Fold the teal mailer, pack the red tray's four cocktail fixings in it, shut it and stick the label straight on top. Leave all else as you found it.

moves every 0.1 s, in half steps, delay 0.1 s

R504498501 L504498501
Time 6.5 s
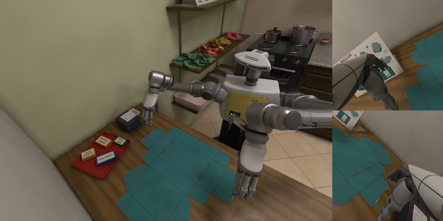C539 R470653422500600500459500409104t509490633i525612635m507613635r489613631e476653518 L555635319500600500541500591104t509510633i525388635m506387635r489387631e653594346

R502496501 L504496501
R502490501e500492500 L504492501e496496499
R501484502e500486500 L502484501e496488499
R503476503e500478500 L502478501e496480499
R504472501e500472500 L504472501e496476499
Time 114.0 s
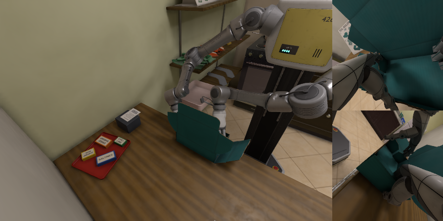C539 R510676411477594474575500433005t518544631i525564634m507565634r488566632e540599510 L554666395500600506509494599104t508515631i525358612m506359612r489357608e623591364

R497498503t497519492i498487495m499493497
Rt497520491i498486495m500492497
Rt496522490i498485495m500491497 Lt500501500
Rt496523489i498485494r500495498
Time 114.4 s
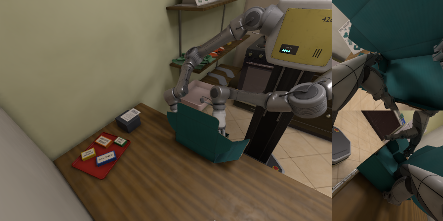C539 R509676411477594474575500433004t518544632i524563634m506564634r488565631e540599510 L554666395500600506509494599104t508515631i525358612m506359612r489357608e623591365

Rt496525488i498484493m499490496 Lt500502500
R502498501494500507500t495520492i499488496m500492497r501496499
R503496503480500517500t493514495i499492498m500494498r501497499
R507496506468500530500t493510496i499495498m500495498r500498499
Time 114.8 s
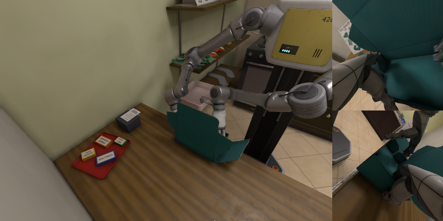C539 R509676411475592472575500434004t517543632i525563634m507564634r489565631e542599512 L554666395500600505509495599104t508516631i525358612m506359612r488357608e623591365

R507496506458502537500t494507498i499497499m500496498
R507498504454500541500t494507498i499496499r500499500
R506502502458500537500t495506498i500497499
R502508501466500531500t496505499i500498500
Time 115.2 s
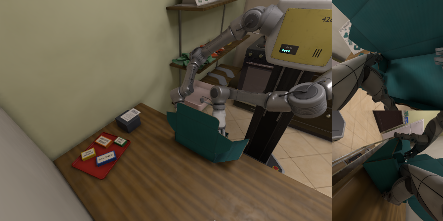C539 R509675411454572448575500434006t517541633i525563634m507564634r489565631e554605523 L554666396500600505509495599104t508517631i525358612m506359612r489357608e623591365

R501512498479502521500t496504499i500499500m500498500e532526503
R502520501488502513500t496505498e520520496
R502528501t500507498i499497499e517524491
R501532502494498507500t500507498i499496499r500499500e522528488
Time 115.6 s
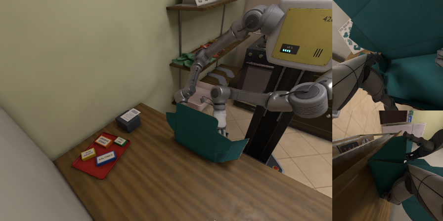C539 R509675410446560441574500432006t517540634i525563635m507563635r489564631e556606523 L555666395500600506509494599104t508517631i525358612m507360612r489357608e623591365

Rt500507498
Rt500507498
R503536505t500507498r500499500
Rt500508498
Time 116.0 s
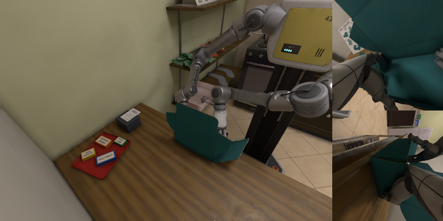C539 R509674410444557440577510437007t517539634i525563635m507562635r489563631e553603523 L555666395500600506509494599104t508517631i525358612m507360612r489357608e623591365

R500532506t501508498i500497499 L496500501t500501498i500503503m500500503r500503503
R500526506t501508498r500499500 L494490498i500506507m500504507r500507507
R500520506t501508497 L495474496t500501498i500509509m500507509r500510509
R500516506t501508498i499497499 L498452499i500511509m501510509r500510509e490466472
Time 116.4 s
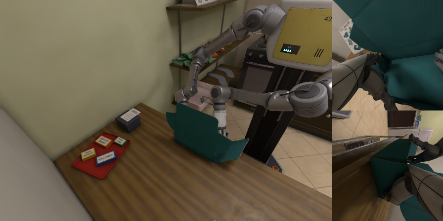C539 R509674410444557440577509437007t517539634i525563635m507562635r489562631e553604524 L554665395500600506509494599104t508518629i525362617m506362617r489362613e623590364

Rt500507498r500499500 L506438500502506501500i500511509m500511509r500510509e485446460
R508514502t500506498 L518430497497518503500i500511508m500511509r500511508e493444448
R511510499t500506498 L530436484494532507500i500505504m500505504r500506504e509452434
L540450470489548507500i500505503m500505503r500505503e524456419
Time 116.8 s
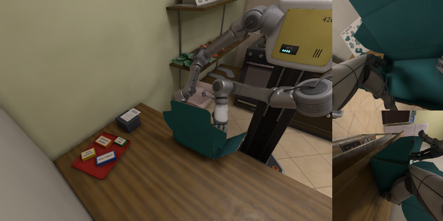C539 R508675411446561442573501432006t517541634i524563635m507563635r489561631e556606524 L556653395499600505517495598104t508519628i525376628m506375629r489375625e622580354

L546464459487558509500t498503499i500504502m500503501e530448413
L545472455486562511500t499508497i500501501m500501501r500501500e541454412
L545474455486564512500t500502498i500500501m500501500r500501500e552456411
L545474455486564512500t500500498e554450416
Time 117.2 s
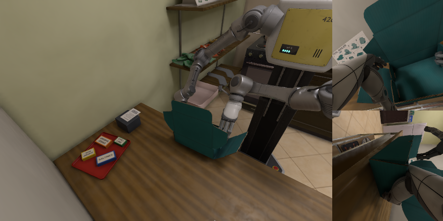C539 R508675410446560441574501433006t517540634i524563635m507563635r489561631e556606524 L564645386492600497555507583104t507523628i525379630m506378630r489378626e630570336

L545474455486564512500t500498500i500501500m500501501r500500501e557440419
L545474453486564511500t500499500i500502500m500501500e563434423
L544476457486560511500t500487504i500508502m500504501e567438428
L541478460489554509500t500499500i500499500m500500501e569444437
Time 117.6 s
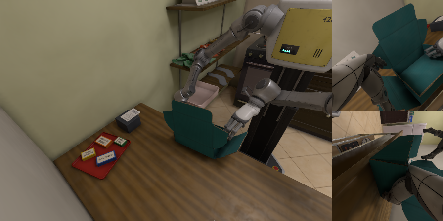C539 R508675410446560441574501433006t517540634i524563635m507563635r489561631e556606524 L572640376481598493584520550104t508520627i525381631m506380630r489378627e642558320

L532484470491542508500t500501500i500497499m500499500e555458456
L515490484e532480476
L504498495500506500500e511494493
hold
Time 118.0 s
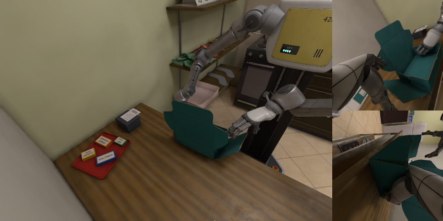C539 R508675410446560441574501433006t517540634i524563635m507563635r489561631e557607524 L577637371475596493593526527104t508519628i525379630m506380631r489378627e650552314

L499500502500500500500
hold
hold
hold
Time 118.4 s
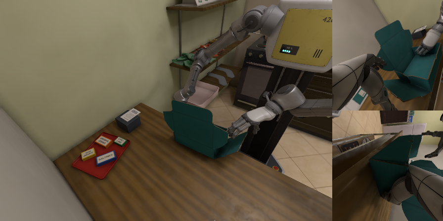C539 R508675410446560441574501433006t517540634i524563635m507563635r489561631e556607524 L577637372475597493593526527104t508519628i525379630m506379631r489378627e650552314

hold
L502498501
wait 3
R507508496493496504500
R506510493
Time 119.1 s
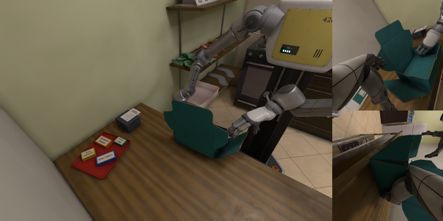C539 R508675410446560441574501433006t517540634i524563635m507563635r489561631e556607524 L577637372475597493593526527104t508519628i525379630m506379631r489378627e650552314

R507512492494494505500
R505516489 L502500499
R505520491493496504500
R504524493t500507498r500499500
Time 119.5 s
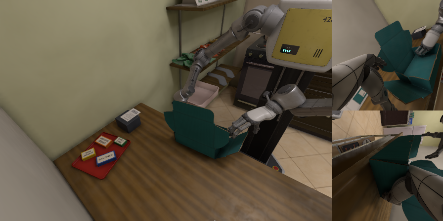C539 R509675410447560440576501435006t517539634i524562635m507562634r489561631e556607523 L577637372475597493593526527104t508519628i525379630m506379631r489378627e650552314

Rt501508498
Rt501508498
Rt501508498r500499500
Rt501508498
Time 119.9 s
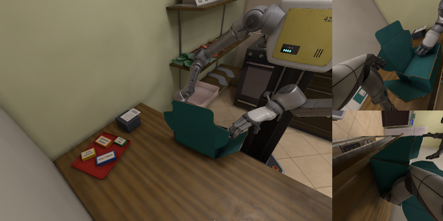C539 R508675410447560440577503436006t517539634i524562635m507562634r489560631e555606522 L578637371475597493593526527104t508519628i525379630m506379631r489378627e650552314

Rt500506498i500498499
R504520493490500499500t500502500i500499500
R504516493t500499500i499500500m500501500r500501500
R504510493i500501500r500502500
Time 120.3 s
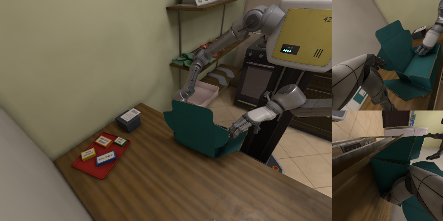C539 R509676410448561440577502436008t516538635i524563635m507562634r489560631e554606522 L578637371475597493593526527104t508519628i525379630m506379631r489378627e650552314

R502504492489498503500t500499500m500501500r500502500
R502502494i500501500m500502500r500502500
R502500494t500498500i500503500m500503500r500503500
R504498495t500498499
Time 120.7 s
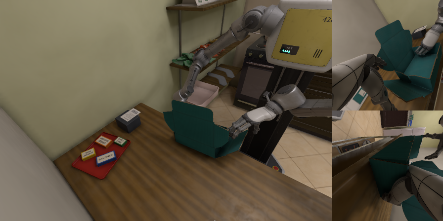C539 R508675409449560439577501436012t516536635i524565635m507564634r489563631e555607522 L577637371475597493593526527104t508519628i525379630m506379631r489378627e650552314

R504496495t500498499i500501500
R503494497i500499500
R504490499t500499500
R504488501
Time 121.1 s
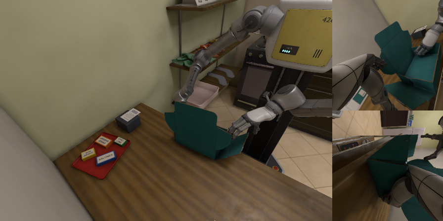C539 R508674408448558437577501436015t516534634i524565635m507566635r489564631e556607523 L577637371475597493593526527104t508519628i525379630m506379631r489378627e650552314

R504486501498498501500
R504490499r500501500
Ri500501500m500501500r500504500
Rt500501500
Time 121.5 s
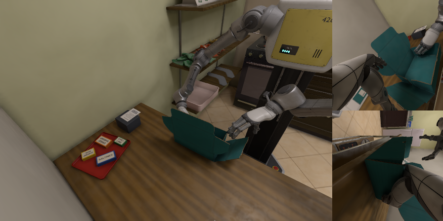C539 R508672409448557436578500437017t516533634i524567635m507566635r489566631e556607523 L577637371475597493593526527104t508519628i525379630m506379631r489378627e650552314

hold
Rt500502500
hold
Rt500501500i501501500m500498501r500497500
R502498501m500496501r500495500
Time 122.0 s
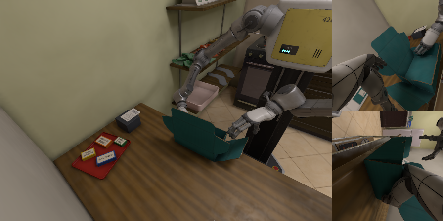C539 R508672408448557436578500437018t516533634i525568635m507566635r489567631e556607523 L577637371475597493593526527104t508519628i525379630m506379631r489378627e650552314

R501498502r500495500
Rt500502500m499499500r500496500
R499500502t501514496i499493498m499497498
R499500502t503528490i498486495m499493496
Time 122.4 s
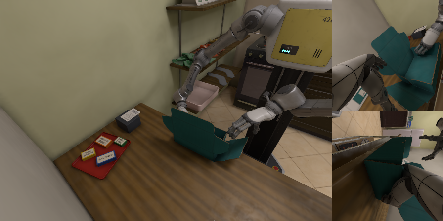C539 R508672409448557436578500437016t516534634i525568635m506564636r489562631e556607523 L577637371475597493593526527104t508519628i525379630m506379631r489378627e650552314

R499498502t504536484i497481493m500489495
R501498502t503529487m500489495r500493497
R501498502t502526488m500489495r500490496
R501498502t502527487m499489495r500491496
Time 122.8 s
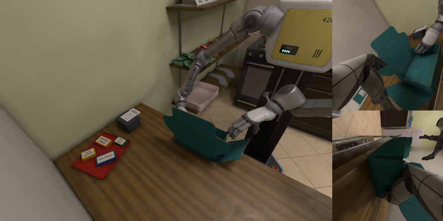C539 R508673409448557436578500437004t517542632i523561633m507562634r489561631e556607523 L577637371475597493593526527104t508519628i525379630m506379631r489378627e650552314

Rt502527487i499487495
R502498501t501527487r500493497
Rt501527487
Rt501527487
Rt501527487
R502500499t499521491i499490496m500493497r500494497
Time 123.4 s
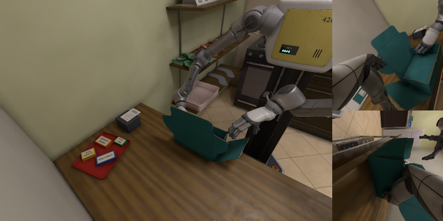C539 R507673409448558437578501437003t517542632i524561634m506561634r489561631e556607523 L577637371475597493593526527104t508519628i525379630m506379631r489378627e650552314

R505504497498502499500t498515494i499494498m500495498r500495498
R505510497498504499500t497511496i499496499m500496499
R505516497500504500500t497508497i500498499r500496498
R503522497t496507498i501500500
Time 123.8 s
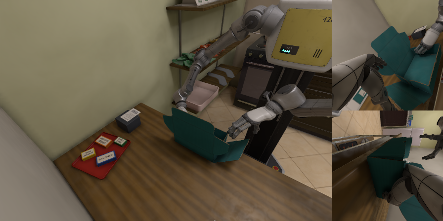C539 R508673409447557437577500436005t517540633i524561634m506561635r489561631e557607523 L577637372475597493593526527104t508519628i525379630m506379631r489378627e650552314

R503528497500502500500t496506498i500501501m500497499
R502530499t500508498i499500500m500499500r500501500
R502532501t500508498
R500532500t500508498
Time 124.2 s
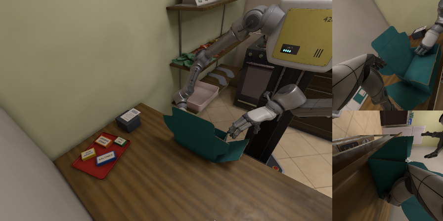C539 R508675409448561440576501434007t517538634i524561634m506561635r489561630e556607522 L578637371475596493593526527104t508519628i525379630m506379631r489378627e650552314

Rt500507498m500499499r500501500
Rt500507498i501501500 L496500501
Rt500507498
Rt500506498
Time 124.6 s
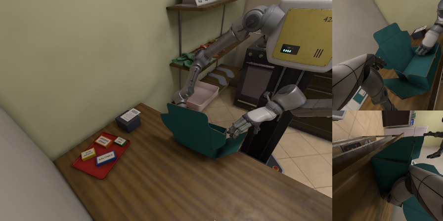C539 R507676409447561441576503436007t517539633i524563634m506561634r489562630e555607521 L577637372475597493593526527104t508519628i525379630m506379631r489378627e650552314

R507516496t500506498i500499500
R508508494t500505498
R507498496t500506498r500501500
R507490496t500506498
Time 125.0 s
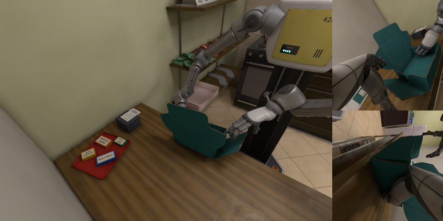C539 R508676409448562441576501435007t517538633i525563634m506561634r489563630e555607522 L577637371475597493593526527104t508519628i525379630m506379631r489378627e650552314

R506486495t500506499e512506503
R505488497t500505499
Rt500503499i500501500r500501501
Rt500503499
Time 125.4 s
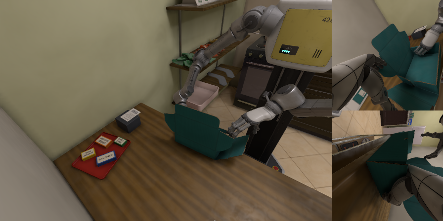C539 R508675409447558438576500435008t517539634i524562634m507562635r489564631e556607523 L577637372475597493593526527104t508519628i525379630m506379631r489378627e650552314

Rt500501500i500502501m500499500
Rt500501500r500499500
hold
R504502501
R504506501
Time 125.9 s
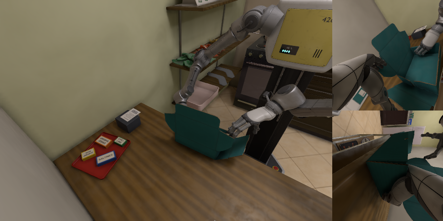C539 R508674409447558438576500435010t516538634i525564635m507562635r489563631e557607523 L577637371475597493593526527104t508519628i525379630m506379631r489378627e650552314

R504508501r500499500
R504510501t500503499
R504510501t500504499i500499500
Rt500505499m500498499r500499499
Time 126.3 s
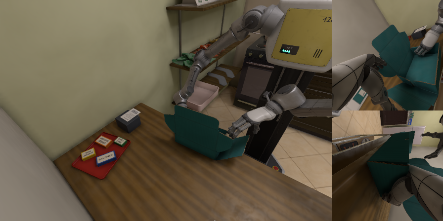C539 R508675408447559439576500435009t516538634i525564635m507562635r489563632e556607522 L577637371475597493593526527104t508519628i525379630m506379631r489378627e650552314

Ri500498500r500498499
Rt500506498i500498499
Rt500505498m499497499r500499500 L504500499500502500500t500498501i500502501m500501501r500502501
L527510493500514506500t501495503i500505503m500504503r500506503
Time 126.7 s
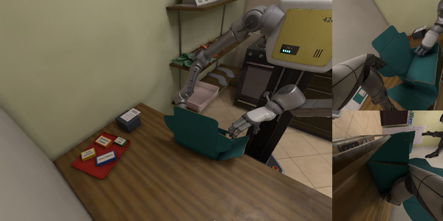C539 R508676409448560440576501435007t517539634i524562634m507562635r489563631e555607522 L577637371475597493593526527104t508519628i525379630m506379631r489378627e650552314

L555524485499530510500t501492505i500508505m500508505r500509504e573512463
L582536476500542515500t501490504i500510504m500510503r500510503e609522455
Rt500505499 L594542472501548517500t502489503i500511503m500511502r500510502e650538453
Rt500505499 L593542474501548517500t502489501i500510501m500510500r500510501e659546464
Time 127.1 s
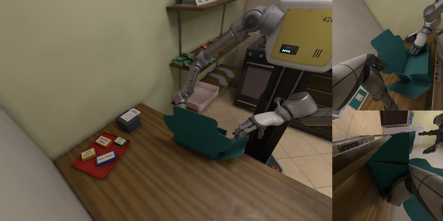C539 R508676409448560440576501435007t517538633i525562634m506562635r489563631e555607522 L588642369467594499594533506103t509509633i525390635m506389635r489389631e670557306

L584538477500544515500t501496500i500509500m500510500r500510500e636532478
L555526485500528508500t500499500i500509500m500510500r500510500e582516491
Rt500506498 Lt500498500i500509500m500511500r500510500e537506496
Rt500506498 L504502501501502498500t501494500i500510500m500511500r500510500
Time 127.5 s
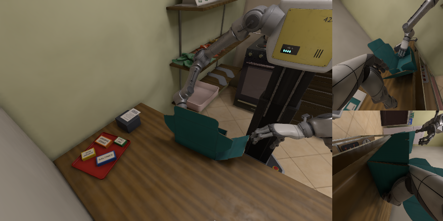C539 R508676409448560440576501435007t517538634i524562634m506562635r489563631e556607522 L601648365459591507589542483083t510502634i525403636m506403635r489403631e689562303

Rt500505498 Lt501491500i500510500m500511500r500511500
Rt500505498m500497498 Lt502490500i500510500m500510500r500510500
Rt500505498 Lt502490500i500504500m500505500r500505500
Rt500505499 Lt502490500i500505500m500504500r500503500
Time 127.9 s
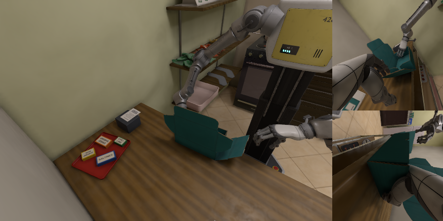C539 R508676409448560440576501435007t517538633i524562634m506562635r489563631e555607522 L602649365460591507590541483059t512491634i525416636m506417635r489416632e689562303

Rt500505499 Lt501495500i500501500m500501500
Rt500505499 Lt500494500i500507499m500504500
Rt500505498 Lt500500501i500501500m500501500
Rt500505498 Lt500497500
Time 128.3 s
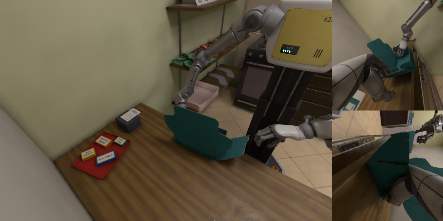C539 R508676409448560440576501435007t517538634i524562634m506562635r489563631e555607522 L602649365460591508590541483046t513483634i525421635m506420635r489418632e689562303

Rt500505499 Lt500497500i500498500m500499500
Rt500505499 L499508502m500499500
Rt500505499 L501530502
Rt500505498 L501554502
Rt500505498 L500568500e497552516
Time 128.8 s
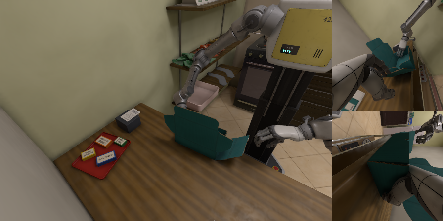C539 R508676409448560440576501435007t517538634i524562634m506562635r489563631e555607522 L602653365460591508590541483045t514480634i525419635m506419635r489418632e689567305

Rt500505498 L500572500e492552519
Rt500505499 L499564504e490546518
Rt500505499 L494546507
Rt500505499 L483516514498502499500
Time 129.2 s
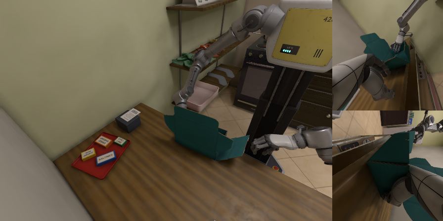C539 R508676409448560440576501435007t517538633i524562634m506562634r489563631e555607522 L601667365460591508590541483045t514480634i525419635m506419635r489418632e687576308

Rt500505499 L473488519496504499500
Rt500505498 L463468525494506498500e454480499
Rt500505498 L458458527492506498500e444468498
Rt500505498 L455454531492506498500e437464500
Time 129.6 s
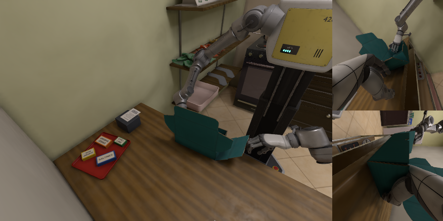C539 R508676409448560440576501435007t517538633i524562634m506562634r489563631e555607522 L595664369461592506589540479045t514480634i525419635m506419635r489418632e679574308

Rt500505499 L455456532492508498500e434462503
Rt499505499 L452460534492508498500e429462508
Rt499505499 L448464535490510497500e425464515
Rt499505499 L447472537490508497500e425468520
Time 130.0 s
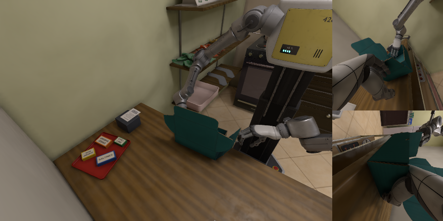C539 R508676409448560440576501435007t517538634i525562634m506562634r489563631e555607522 L585656375463593503589537473045t514480634i525419635m506419635r489418632e665566310

Rt499505498 L448478535492508500500e431474523
Rt499505498 L452484534494506500500e441484524
Rt499505498 L455490531496506501500e451492523
Rt499505499 L458498527498506501500e460502523
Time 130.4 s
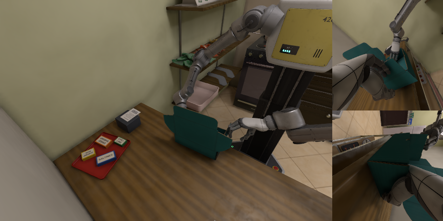C539 R508676409448560440576501435007t517539633i525562634m506562635r489563631e555607522 L575652382464593500588534466045t514480634i525419635m506419635r489418632e652562315

Rt499505499 L462506524501508502500e473512519
Rt499505499 L465516521506510502500
Rt499505498 L468524518506510500500
Rt499505498 L470528510506510502500i501493501
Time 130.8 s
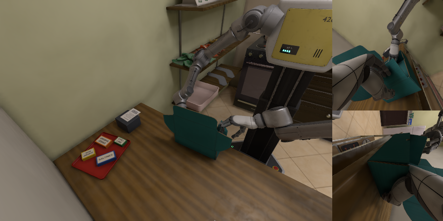C539 R508676409448560440576501435007t517538634i525562634m506562634r489563631e555607522 L567654386464593504585535461042t514480634i524425634m506419635r489418632e649567318

Rt499506498 L475532501501508502500i501492502
Rt499506498 L478534491496506501500i501492502
Rt499506499 L478534489490506497500i501494501
Rt499506499 L479534487482506490500
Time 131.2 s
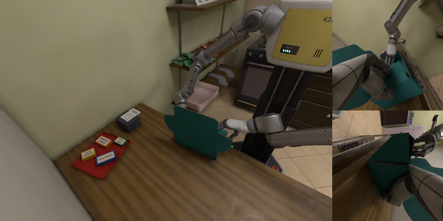C539 R508676409447560440576501435007t517538633i524562634m506562634r489563631e555607522 L561661386463593506583535456046t514480634i525417636m506419635r489418632e649574321

Rt499506498 L481534488474506482500i500499500
Rt499506498 L481534488469504478500i499502499
Rt499505498 L482536484468502480500i499504499
Rt499505498 L483538480469500485500e428462558
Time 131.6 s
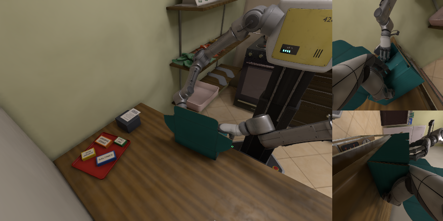C539 R508676409447560440576501435007t517538634i524562634m506562634r489563631e555607522 L557668383475596491584517448047t514480634i525416636m506418635r489418632e632563330

Rt499505498 L483536478472498490500i500503500e450486550
Rt499505499 L489532482477498493500i500503500m500501500e465502542
Rt499505499 L491526487482498497500i500503500e476506532
Rt499506499 Li500503500e486504519
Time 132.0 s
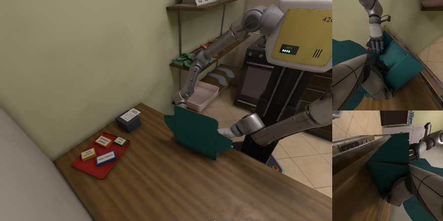C539 R508676409447560440576501435007t517538634i524562634m506562634r489563631e555607522 L554675379481595474585502447045t514480634i525418635m506419635r489418632e625562338

Rt499506498
Rt499506498 L502498501498500499500
Rt499505498 Li499503500
Rt499505498
